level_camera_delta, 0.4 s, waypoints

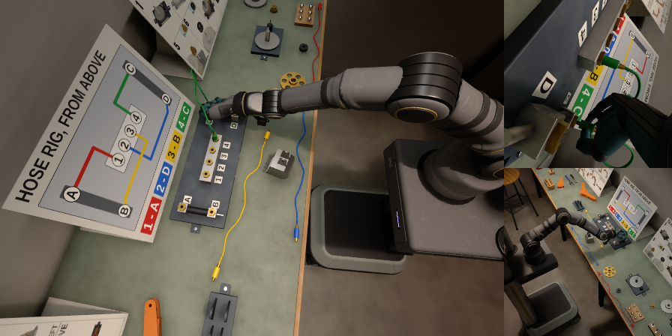R -122 599 449, -55 44 71, -80 -6 -59, 2, tips 13 28 90, 15 47 92, 6 38 53. Base. Camera 1476, 1 92 38, 100 -1 0

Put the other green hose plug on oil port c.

R500500501500500499503t500497500i500501500m500500500
